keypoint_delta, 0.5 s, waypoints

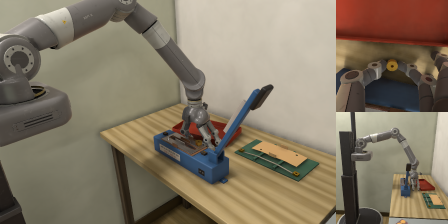R 80 570 1020, 0 100 0, 80 0 -60, 21, tips 0 -23 175, 30 94 176, 0 21 178, -30 95 177. Base. Camera 593, -3 38 93, 100 8 0

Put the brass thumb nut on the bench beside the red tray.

R499502500496501504507500496t500495500i500504498m500502499r500504498 B500500500
